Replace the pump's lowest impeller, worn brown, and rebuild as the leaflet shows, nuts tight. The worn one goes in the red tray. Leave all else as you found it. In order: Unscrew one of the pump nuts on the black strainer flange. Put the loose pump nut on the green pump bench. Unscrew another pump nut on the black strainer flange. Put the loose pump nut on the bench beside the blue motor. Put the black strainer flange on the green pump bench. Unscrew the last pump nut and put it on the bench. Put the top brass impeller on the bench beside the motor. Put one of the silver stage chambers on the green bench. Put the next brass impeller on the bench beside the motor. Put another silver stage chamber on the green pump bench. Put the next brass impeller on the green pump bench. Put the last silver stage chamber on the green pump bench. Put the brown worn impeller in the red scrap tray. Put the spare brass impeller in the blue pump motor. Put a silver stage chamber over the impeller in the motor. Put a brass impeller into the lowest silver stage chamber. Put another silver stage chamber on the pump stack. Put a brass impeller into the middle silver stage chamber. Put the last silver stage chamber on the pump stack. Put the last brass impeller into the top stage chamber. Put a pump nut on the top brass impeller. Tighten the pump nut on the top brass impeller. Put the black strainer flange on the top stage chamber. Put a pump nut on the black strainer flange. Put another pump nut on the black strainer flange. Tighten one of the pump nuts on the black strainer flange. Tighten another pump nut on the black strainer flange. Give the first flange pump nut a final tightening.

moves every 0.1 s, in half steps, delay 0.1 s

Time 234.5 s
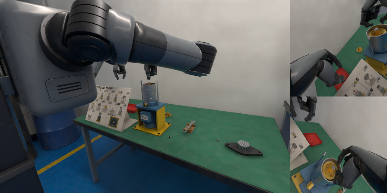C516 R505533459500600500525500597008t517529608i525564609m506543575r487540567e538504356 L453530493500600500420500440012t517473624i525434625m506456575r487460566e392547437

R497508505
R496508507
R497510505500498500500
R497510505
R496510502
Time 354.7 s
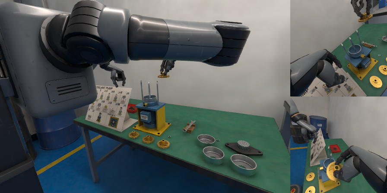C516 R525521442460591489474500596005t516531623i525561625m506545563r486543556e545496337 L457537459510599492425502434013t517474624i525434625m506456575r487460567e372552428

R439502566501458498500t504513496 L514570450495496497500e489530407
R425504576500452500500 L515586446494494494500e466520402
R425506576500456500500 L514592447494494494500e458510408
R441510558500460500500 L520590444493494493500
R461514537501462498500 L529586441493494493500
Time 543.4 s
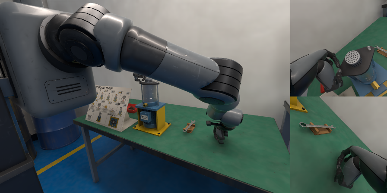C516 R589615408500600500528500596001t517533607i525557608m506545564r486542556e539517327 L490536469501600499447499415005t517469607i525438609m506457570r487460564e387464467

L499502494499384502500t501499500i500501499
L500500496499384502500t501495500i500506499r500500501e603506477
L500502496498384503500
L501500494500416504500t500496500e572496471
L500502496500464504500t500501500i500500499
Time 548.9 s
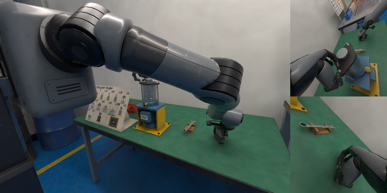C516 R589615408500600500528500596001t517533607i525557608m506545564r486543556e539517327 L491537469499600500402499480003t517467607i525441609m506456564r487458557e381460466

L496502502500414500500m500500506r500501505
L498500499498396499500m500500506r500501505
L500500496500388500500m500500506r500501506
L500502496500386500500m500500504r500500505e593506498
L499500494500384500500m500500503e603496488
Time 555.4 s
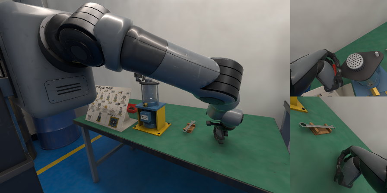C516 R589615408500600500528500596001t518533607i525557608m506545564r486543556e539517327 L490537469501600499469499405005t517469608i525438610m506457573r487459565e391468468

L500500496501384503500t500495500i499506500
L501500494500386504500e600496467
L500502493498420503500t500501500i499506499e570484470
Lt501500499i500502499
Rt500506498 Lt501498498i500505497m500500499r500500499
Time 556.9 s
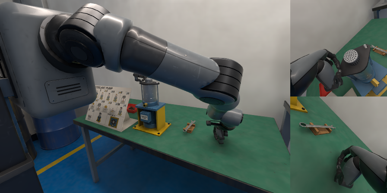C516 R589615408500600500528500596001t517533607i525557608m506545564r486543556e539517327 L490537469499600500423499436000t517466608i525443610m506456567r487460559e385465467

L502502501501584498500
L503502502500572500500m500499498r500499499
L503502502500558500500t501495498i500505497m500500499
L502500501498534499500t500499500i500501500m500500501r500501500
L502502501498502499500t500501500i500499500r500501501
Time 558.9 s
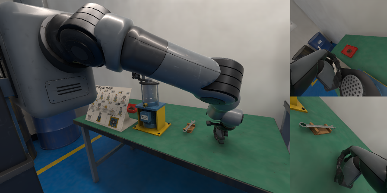C516 R589615408500600500528500596001t517533607i525557608m506545564r486543556e539517327 L490537468501600500557500418000t517466607i525442609m506456575r487460566e417465462

Lt501494498i500506497m500500497
Li500507497m500500497r500500497
L501500498500518500500t501493497i500508496m500500497r500500497
L502500501500562500500m500500497e457484513
L501500503500600500500m500500497r500500497
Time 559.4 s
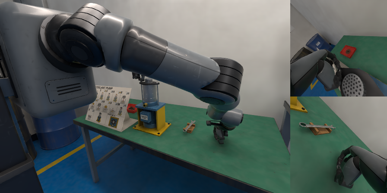C516 R589615408500600500528500596001t517533607i525557608m506545564r486543556e539517327 L490537468500600500547500412000t517465607i525442609m506456570r487460562e416465462

L501500503502614501500m500500497r500500497e408486523
L502502504502616501500
L502502504500616500500m500500497r500499498e400498514
L502502504500614500500
L503502502500612500500
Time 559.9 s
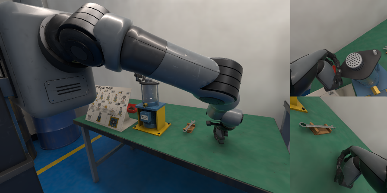C516 R589615408500600500528500596001t517533607i525557608m506545564r486543556e539517327 L490537469499600500445500416000t517466607i525443609m506456566r487459558e393462467

L503502502500604500500m500499498r500499499e447492495
L503500502499586497500e473476490
L503500502499570497500
L503500502500564500500r500499499
L503500502500548500500t501496499i500503498
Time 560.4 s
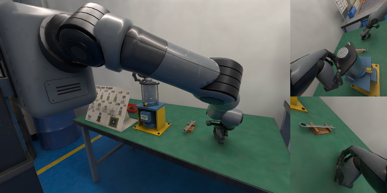C516 R589615408500600500528500596001t517533607i525557608m506545564r486543556e539517327 L491537469500600500401500485000t517466607i525443609m506455563r487458557e381459466

L503500502500522500500t499500500i500499500r500501500
L502500501500490500500t500501500r500501501
L500502500499460502500t499502500i500498500e491512504
L498500499500442500500t500503500i500497500e487538511
L497500501500434500500i500496500m500501503r500500502e489552514
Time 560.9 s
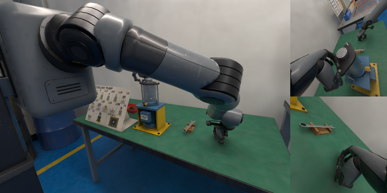C516 R589615408500600500528500596001t517533607i525557608m506545564r486543556e539517327 L491537469499600500402499481002t516467608i525442609m506455563r487458557e381459466

L498502503500418500500t500501500m500500506r500501505
L500502500500402500500t501500500i500499500m500500506r500501505
L500500496500390500500m500500506r500501505
L499500494500386500500m500500505r500501505e588502498
L499500497500384500500m500500505
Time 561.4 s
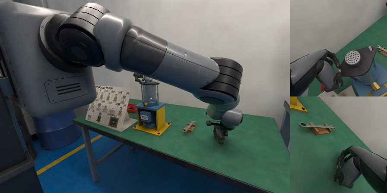C516 R589615408500600500528500596001t517533607i525557608m506545564r486543556e539517327 L490537469500600499451499413005t517469608i525439609m506456571r487459563e387468468

L500500496500384500500t500498500i500502500m500500503e609494480
L501502494501384503500t500495500i500505500
L501500494500388504500i500505500e598492466
L500502493498424503500t500499500i499505500e564484471
Li500502499
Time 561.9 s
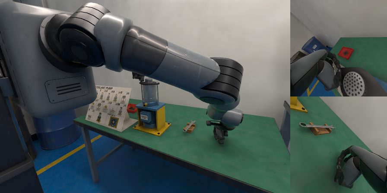C516 R589615408500600500528500596001t517533607i525557608m506545564r486543556e539517327 L490537468501600500551499414000t517465608i525442610m506456575r487460566e413468464

L499502497t501498498i500505497m500500498r500500499
L499502497499506502500t501495497i499507495m500500497r500500497
L500500500499542502500t501494497i499507495
L502500501500586500500t501493497i499509495m500500497r500500497e437478518
L501500503500608500500m500500497r500500497e414490525
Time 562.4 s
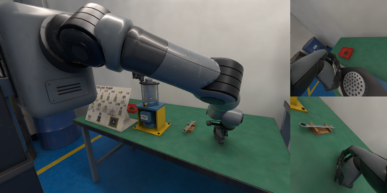C516 R589615408500600500528500596001t517533607i525557608m506545564r486543556e539517327 L490537468500600500537500407000t517466607i525442609m506456572r487460564e414466463

L501500503502614501500m500500497r500500497
L502502504502614501500m500500497r500500497
L503502502500614500500e403500509
Rt502506498 L503502502500612500500t502492497m500500497r500499497
L503502502500610500500
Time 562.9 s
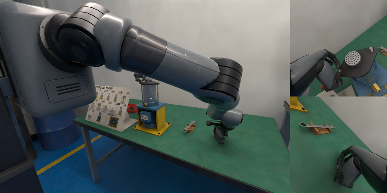C516 R589615408500600500528500596001t517533607i525557608m506545564r486543556e539517327 L490537469500600500436500423000t517466607i525443609m506456567r487460560e389465468

L503502502500598500500m500500497e459490494
L503502502500582500500r500499499
L503502502500570500500
L503500502498556499500
L502500501498530499500
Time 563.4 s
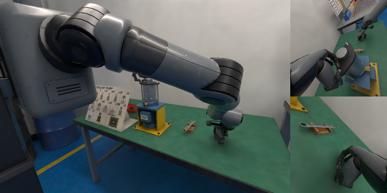C516 R589615408500600500528500596001t517533607i525557608m506545564r486543556e539517327 L491537469500600500400500493000t517466608i525443609m506456564r487458557e380462466

L502500501500510500500
hold
hold
R498482499500502500500 Lt501493497i500506497m500499499r500499499
R498460499500504500500 Lt500497499i500502499r500499500
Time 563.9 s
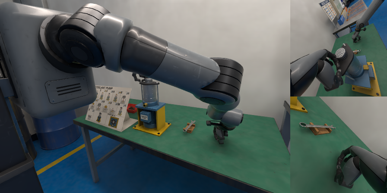C516 R589615408500600500528500596001t517533607i525557608m506545564r486543556e539517327 L491537469500600500400500501000t518466608i525443609m506456564r487458557e380462466

R498432503500506500500 Lt500501500i500499500m500501500r500501500
R489416507500508500500 L502498501i500498500m500501501r500501501
R474406515500512500500 L501484498t500502500i500497500
R460408523500512500500 L501466498t500503500i500497500
R448414531500512500500 L498456499500496500500t500503500i500496500m500500502r500500502e493478493
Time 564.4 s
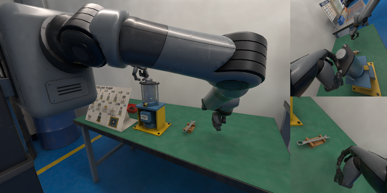C516 R585594411500600500535500594001t517533607i525556608m506545564r486543556e542506318 L491535469500600500400500501003t518468608i525441610m506456564r487458557e380462466

R438420537500512500500t502508497i499492496 L492456505500492500500t500502500m500500506r500501505
R432428543500512500500 L471466517500480500500m500501507r500501505
R428434545502512501500 L447478533500468500500m500500506r500501506
R425434546501512503500 L425490546500464500500m500500505
R425434546499510502500 L415498554500464500500r500500503
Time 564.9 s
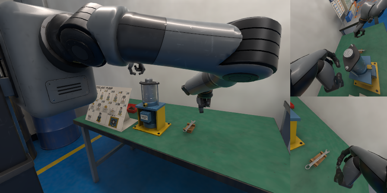C516 R567574421500600500546500589001t517533607i525556609m506545564r486543556e542501313 L483526474500600500401500483006t518470608i525438610m506457572r487460564e373458464

R425434546500510500500 L413504554500462500500i500500499r500500502
R426436544500510500500 L414506553500460500500e429504471
R428434545500510500500 L417506552500462500500t500499500
R427434542500512500500 L424504547500466500500
R426436544500512500500 L440504536499472502500
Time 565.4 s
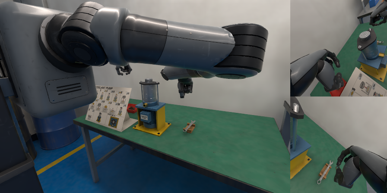C516 R547556433500600501555499584001t517533608i525556609m506545564r486543556e544501321 L460527488501600500414501450006t518470608i525438609m506457574r487460567e353459456

R426436544497510501500 L458502526499482502500
R428434545497510501500e501490571 L480502514499490502500
R428434545500510500500e497486578
R431438544500510500500
R434446539500508500500
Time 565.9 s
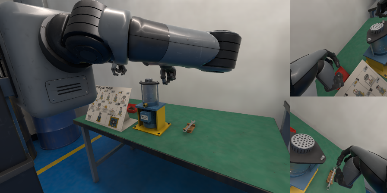C516 R527538445500600500563500577001t517533608i525556609m506545564r486543556e544500339 L452527493500600499420500439006t518469608i525438609m506457574r487460567e347461453

R446464530500508500500
R464486520500508500500
R484498511
R496500502500502500500
hold
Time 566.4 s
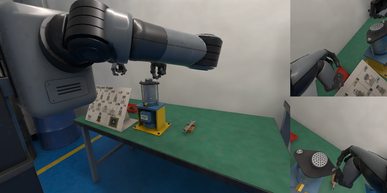C516 R517532452500600500568500573001t517533608i525556609m506545564r486543556e540500352 L452527493500600499420500439006t518469608i525438609m506457574r487460567e347461453

hold
hold
hold
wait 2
R500500500
hold
